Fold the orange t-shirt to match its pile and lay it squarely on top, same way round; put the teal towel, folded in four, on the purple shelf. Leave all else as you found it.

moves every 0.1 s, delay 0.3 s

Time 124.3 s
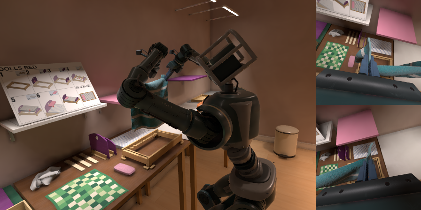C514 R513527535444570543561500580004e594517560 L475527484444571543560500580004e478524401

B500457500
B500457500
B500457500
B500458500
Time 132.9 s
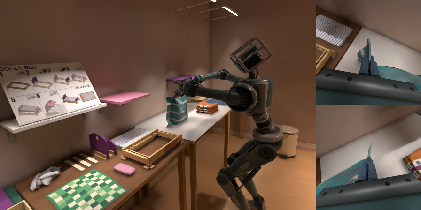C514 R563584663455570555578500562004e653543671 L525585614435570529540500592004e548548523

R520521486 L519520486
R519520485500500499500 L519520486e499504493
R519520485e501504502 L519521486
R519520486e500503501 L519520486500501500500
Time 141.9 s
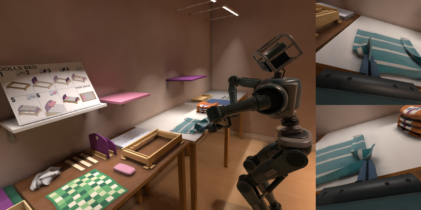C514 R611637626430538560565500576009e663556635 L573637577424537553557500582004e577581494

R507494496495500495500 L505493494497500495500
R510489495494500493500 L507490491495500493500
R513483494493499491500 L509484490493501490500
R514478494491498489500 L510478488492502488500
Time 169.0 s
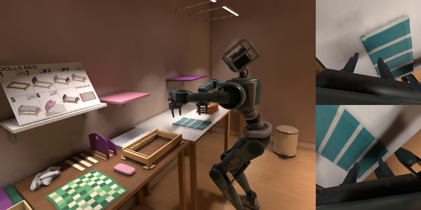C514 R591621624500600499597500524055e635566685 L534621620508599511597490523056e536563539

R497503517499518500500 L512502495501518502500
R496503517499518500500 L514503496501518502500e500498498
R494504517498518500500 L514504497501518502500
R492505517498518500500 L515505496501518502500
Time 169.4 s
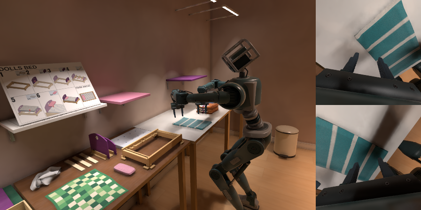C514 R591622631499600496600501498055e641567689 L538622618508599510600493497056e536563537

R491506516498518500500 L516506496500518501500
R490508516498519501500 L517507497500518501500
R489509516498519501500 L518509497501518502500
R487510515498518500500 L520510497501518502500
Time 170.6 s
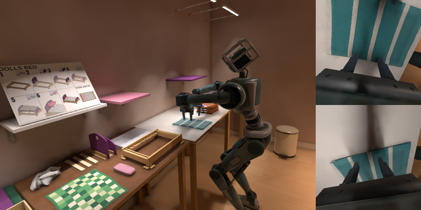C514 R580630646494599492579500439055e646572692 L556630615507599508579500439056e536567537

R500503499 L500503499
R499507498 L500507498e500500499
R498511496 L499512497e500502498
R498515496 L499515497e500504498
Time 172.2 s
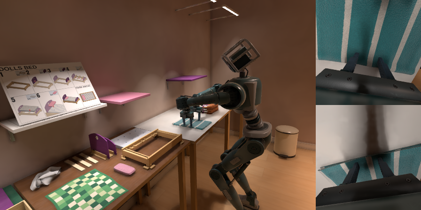C514 R579642645493599492579500439054e645579690 L555642614506599509579501439053e536572537

R501505500499500499490 L500504499499500499490
R501505501499500499490 L500504499500500499490
R501505500500500499490 L500504499500500500490
R502505500500500499490 L500504499500500500490
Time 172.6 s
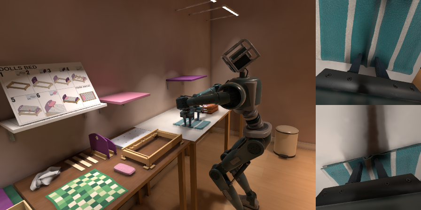C514 R579642645493599492579501439034e645579690 L555642614506599509579500439034e536572537

R502505500500500499490 L500504499499500500490
R501505500500500499491 L500504499499500499491
R501505500500500499492 L500504499499500499492
R501505500500500499494 L500504499499499500494
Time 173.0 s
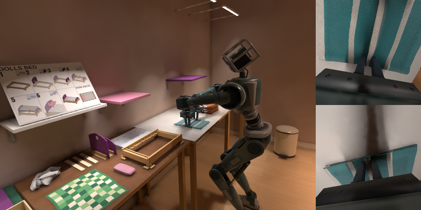C514 R579642645493599492579500439016e645579690 L555642614506599509579501439016e536572537

R501505500500500500494 L500504499499500500495
R501504501500500500495 L500504499500500500495
R501505501500500499495 L500504499500500499495
R501505501500500499495
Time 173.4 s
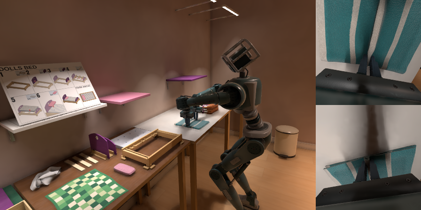C514 R579642644493599492579501439010e645579690 L555642614506599508579500439010e536572538

hold
hold
hold
hold
L500504499499500500500
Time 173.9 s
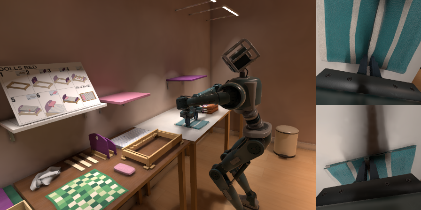C514 R579642644493599492579501439009e645579690 L555642614506599509579500439009e536572537

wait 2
R501496500 L500495499
R501486500500500500500 L500485499500500500500
R500472501501500501500 L499471500501500501500
R500461501 L499460500501500502500
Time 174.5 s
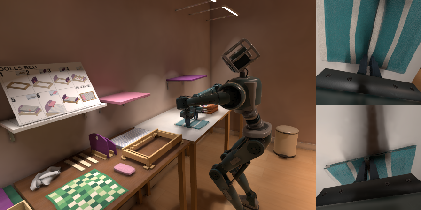C514 R579641644493599492579501439008e645578690 L556642614506599509579500439009e536572537

R500456500501500502500e501487502 L499456500501500502500e500476496
R499456501502500502500e500475502 L499456501502500503500
R499456503504500504500e501469503 L499456503503500505500
R499455504505500506500e503470502 L499456504504500506500
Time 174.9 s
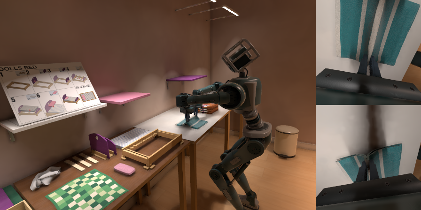C514 R579627645491599493579503439008e646573692 L555627614504599510579503439009e536565535

R500457505505500507500e507476503 L499457505505500507500
R499456507505500507500 L499456507506499507500
R499457508505500507500 L500457508505499507500
R499456509505500507500 L499456509505500508500
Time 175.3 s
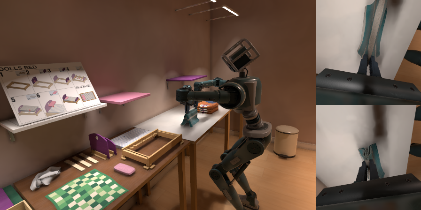C514 R579609646483599499579513440008e647561693 L555609615497599516579512439009e536555534

R500457510506500507500 L500457510506500508500
R500457510507500508500 L500457510507500509500e505477503
R500457510507500509500 L500457511507500509500e506476504
R500457512507500509500 L500457512507500510500e507477506
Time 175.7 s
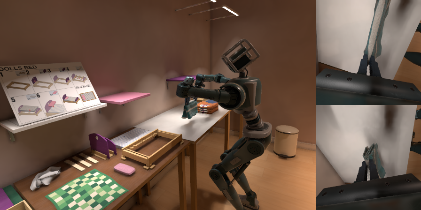C514 R579590650474596507577525441008e650552693 L555590619486596524577525441009e538548535

R500457513507500509500 L500458513507500510500e508479507
R500457514507500510500 L500457514507500510500e509478508
R501457515507500510500 L501457515507500510500
R502458515507500509500 L502458515507500509500
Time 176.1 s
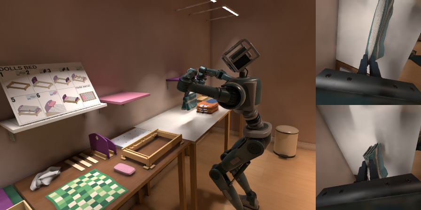C514 R579574654463592515573539444008e654545693 L555575623476592532573539444009e540540537

R501466513506500507500 L501466513506500508500
R500475510504500506500 L501475510505500506500
R500487506 L500487505
R500495502501500501500 L500495502
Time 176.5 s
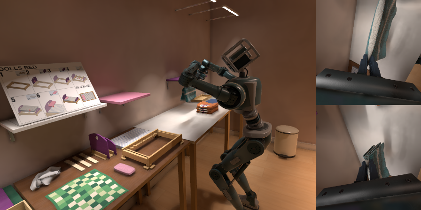C514 R580555660451584525567554449008e660537693 L556556629463584541567554449009e545530541

R500500500501500500500
L499501500500500501500
hold
L500500500
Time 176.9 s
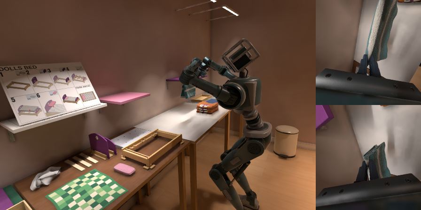C514 R580552661449582526565557450008e661536693 L556552630461582543565557450008e545529542

hold
hold
hold
L501500500
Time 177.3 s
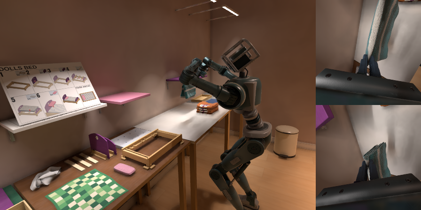C514 R580552661449582526565557450008e661536693 L556552630461582543565557450008e545529542

hold
hold
hold
hold
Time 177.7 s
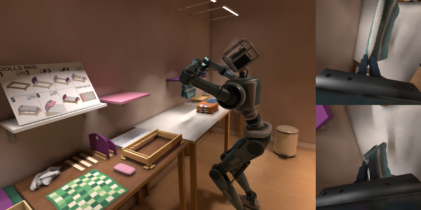C514 R580552662449582526565557450008e661536693 L556552630461582543565557450008e545529542

hold
hold
hold
hold
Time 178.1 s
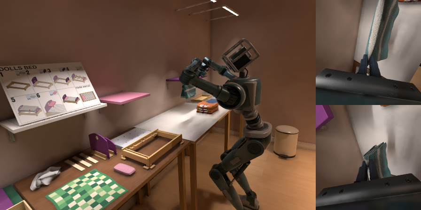C514 R580552662449582526565557450008e661536693 L556552630461582543565557450008e545529542

hold
hold
hold
hold
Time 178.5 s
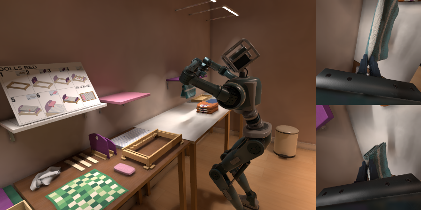C514 R580552662449582526565557450008e661536693 L556552630461582543565557450008e545529542

hold
R500499500 L500498500
R500494500e500494500 L500494500e501493498
R500488500e500487500 L500488500e500486498
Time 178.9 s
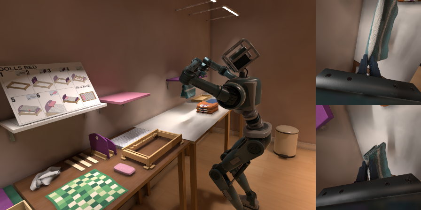C514 R580552662449582526565557450008e661536693 L556552630461582543565557450008e545529542

R500482499e500480500 L500481500e500480499
R500478500e500478500 L500477500e500478500
R500472500e500476499 L500472500e501476500
R500472500e500476499 L500473500e501477500
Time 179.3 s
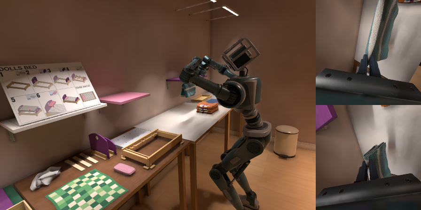C514 R580548661449582526565557450008e661532693 L556548630461582543565557450008e546524542

R500477500e500478500 L500477500e500478500
R500479500e500478500 L500479500e500478499
R500479500e500478500 L500478500e500478499
R500479500e500479500 L500479500e500479499
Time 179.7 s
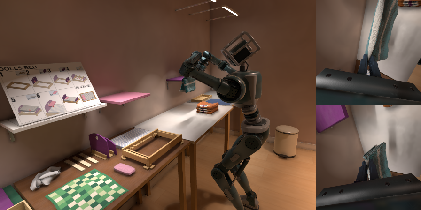C514 R580537661448582526565557450008e661522692 L556537630461582543565557450008e546514542

R500480500e500480500 L500479500e500480500
R500481500e500480500 L499481500e500480500
R500480500e501480500 L500480500e500480499
R501481500e500481501 L500481500e499481499
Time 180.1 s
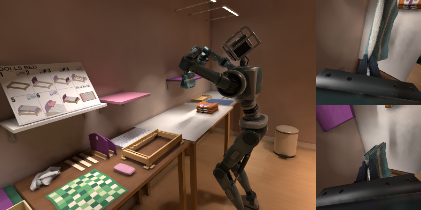C514 R580528661449582526565557450008e661513692 L556528630461582543565557450008e546505542

R500479500e500479500 L500478500e500479500
R500479500e500479500 L500479500e500479500
R500479500e500479500 L500479500e500479499
R500479500e500479500 L500480500e500479499
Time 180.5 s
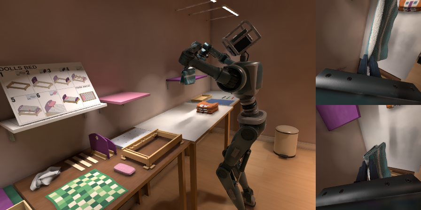C514 R580520661449582526565557450008e661504692 L556519630461582543565557450008e546497542

R500482500e501480501 L500482500e499480499
R500487500e501484502 L500487500e498484499
Le499491499
hold
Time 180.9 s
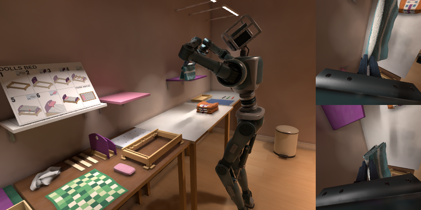C514 R580511661449582526565557450008e661496692 L556511630461582543565557450008e546488542

hold
hold
hold
hold
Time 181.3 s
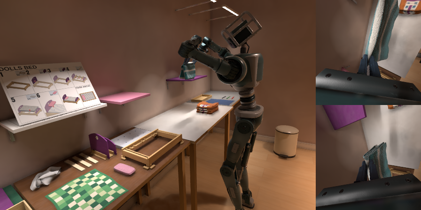C514 R580510661449582526565557450008e661494693 L556510631461582543565557450008e546486542

L500499500
B499499500
B499497500
B500494500
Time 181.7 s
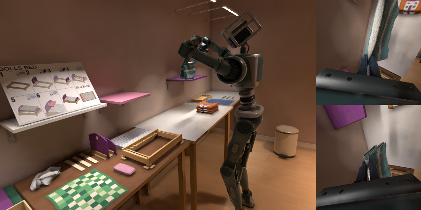C514 R580510661449582526565557450008e661494693 L556510630461582543565557450008e546486542

B501490500
B500486500
B500483500
B500480500
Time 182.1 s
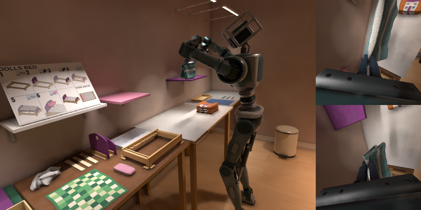C514 R581510662449582526565557450008e662494693 L558510631461582543565557450008e547486543

B501478501
R500500501 B500475501
B500472500
B500469500
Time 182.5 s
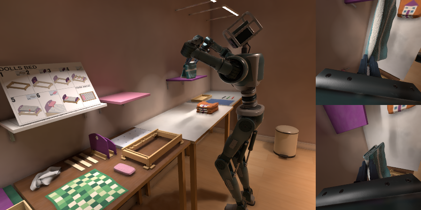C514 R586510669449582526565557450008e667494701 L563510638461582543565557450008e552486550

B501467500
B501466501
B501464501
B500462500
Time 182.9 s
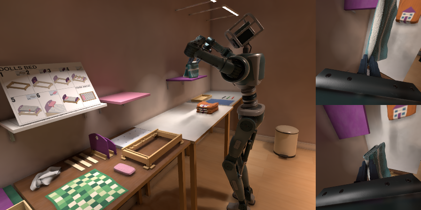C514 R594510679448582526565557450008e675494711 L570510648461582543565557450008e560486560

B500461500
B500460500
B501460501
B501459501
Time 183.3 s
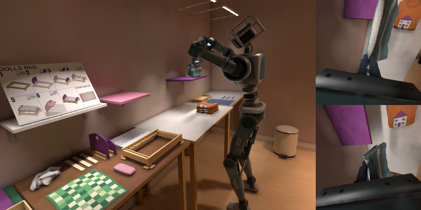C514 R603510692448582526565557450008e684494723 L579510661461582543565557450008e569486573

B501459501
B500459500
B500460500
B500460500
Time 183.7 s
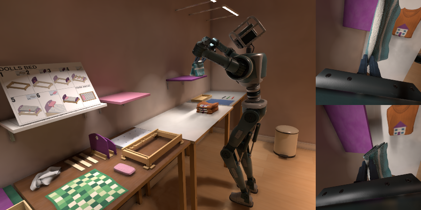C514 R613510705448582526566557451008e693494737 L589510674461582543565557450008e579486586

B501462501
B501463501
B501464500
B500466500
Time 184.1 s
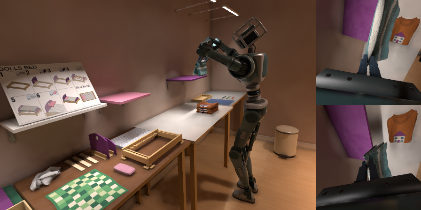C514 R622510717448582526566557451008e701494747 L598510686461582543565557450008e587486596

B500468500
B500471501
B500473501
B500476500
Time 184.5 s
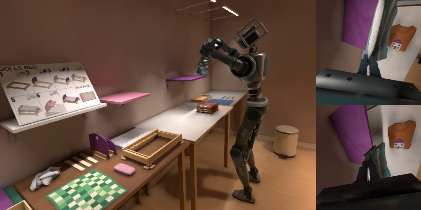C514 R631510730448582526566557451008e712494762 L608510699461582542565557450008e598486611

B500479500
B501482500
B501484500
B500488500
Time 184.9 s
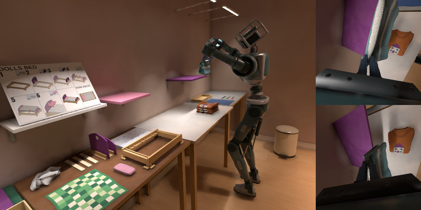C514 R637510738448582526566557451008e718494770 L614510707461582542565557450008e604486619

B500491500
B500495500
hold
hold
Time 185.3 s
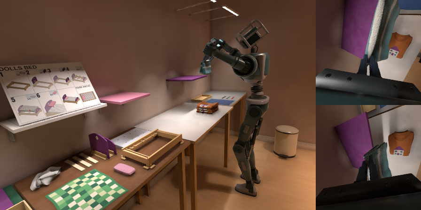C514 R640510743448582526566557451008e720494774 L617510712461582542565557450008e606486623

hold
hold
hold
hold
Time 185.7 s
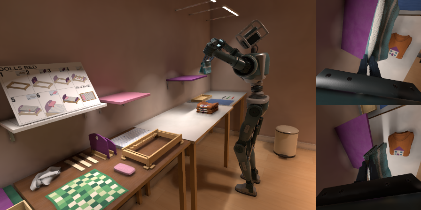C514 R641510743448582526566557451008e721494775 L617510712461582542565557451008e607486623

hold
hold
hold
hold
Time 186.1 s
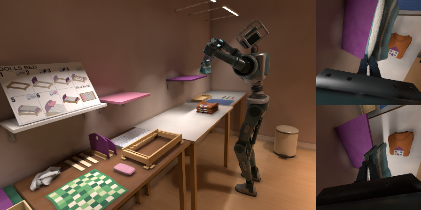C514 R641510743448582526566557451008e721494775 L617510712461582542565557451008e607486624

hold
hold
hold
hold
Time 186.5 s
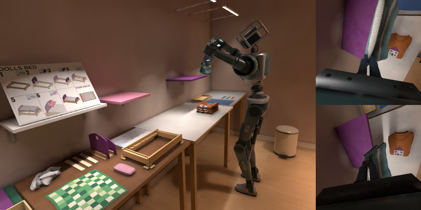C514 R641510743448582526566557451008e721494775 L617510712461582542565557451008e607486624

hold
hold
hold
hold
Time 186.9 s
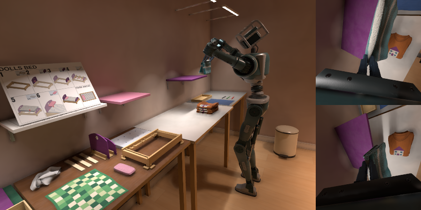C514 R641510743448582526566557451008e721494775 L617510712461582542565557451008e607486624

hold
hold
hold
hold
hold
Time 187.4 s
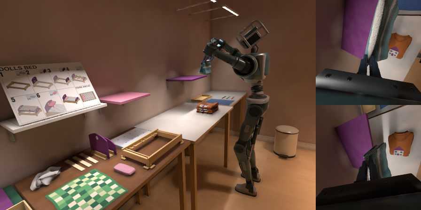C514 R641510743448582526566557451008e721494775 L617510712461582542565557451008e607486624

hold
R496499504501500501500 L496499504501500501500
R491498508 L490498508501500502500
R485497514502500502500 L484497513502500502500
R480496517502500503500 L480496517502500503500
R478495519503500504500 L479496519503500504500
R478496519503500504500 L478496519503500504500
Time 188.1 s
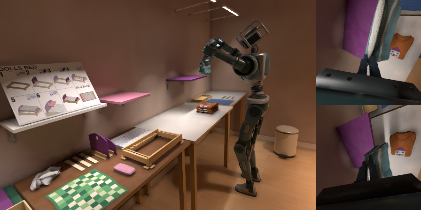C514 R637509746447581527565559451008e720494775 L614509715459580543564559451008e607486625

R479497519503500503500 L478496518503500504500
R479497518502501503500 L478497519503500503500
R479497519502501504500 L478497519503500503500e502500510
R478498518503500504500 L478498518503500504500
